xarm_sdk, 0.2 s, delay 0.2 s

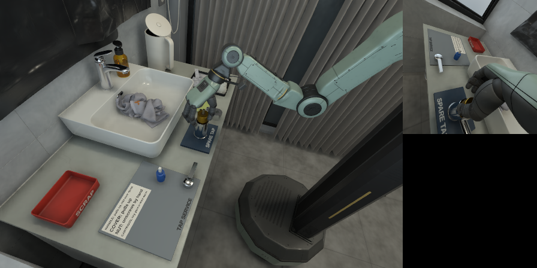R 567 260 137, -5 -8 -100, 53 84 -10, 47, tips 29 23 148, 31 90 150, 7 89 150, -14 50 72. Base. Camera 316 792 684, 28 -62 -74, -86 -50 10
arm.set_servo_cartesian([567.4, 260.2, 136.6, -174.3, 0.1, 148.0])
arm.set_gripper_position(348)
arm.move_thumb(28.9, 23.3, 148.2)
arm.move_index(31.5, 89.8, 150.4)
arm.move_middle(7.3, 89.2, 150.1)
arm.move_ring(-13.7, 50.1, 71.9)
base.move(0.0, 0.0, 0.0)

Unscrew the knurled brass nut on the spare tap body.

arm.set_servo_cartesian([571.3, 234.9, 132.3, -179.7, 0.1, 147.9])
arm.set_gripper_position(376)
arm.move_thumb(17.9, 20.2, 148.9)
arm.move_index(31.5, 90.0, 150.4)
arm.move_middle(7.3, 89.1, 150.2)
arm.move_ring(-13.7, 49.6, 73.4)
